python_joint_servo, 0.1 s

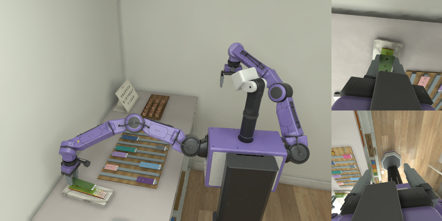R joints 146 -11 47 44 30 -132 89, 489 30 1269, 0 0 -100, 0 -100 0, 94. L joints 152 67 -105 54 70 -80 -17, -11 841 930, 1 8 -100, 97 -22 0, 39. Torso joints 729. Base. Camera -972 280 1998, 84 7 -54, 9 -100 1
right.servo_j([2.555, -0.190, 0.814, 0.763, 0.531, -2.298, 1.549])
right.gripper.move(0.094)
left.servo_j([2.649, 1.161, -1.826, 0.935, 1.220, -1.390, -0.290])
left.gripper.move(0.039)
torso.move(0.729)
base.move(0.000, 0.000, 0.000)

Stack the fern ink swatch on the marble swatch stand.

left.servo_j([2.648, 1.176, -1.821, 0.914, 1.219, -1.391, -0.281])
left.gripper.move(0.033)
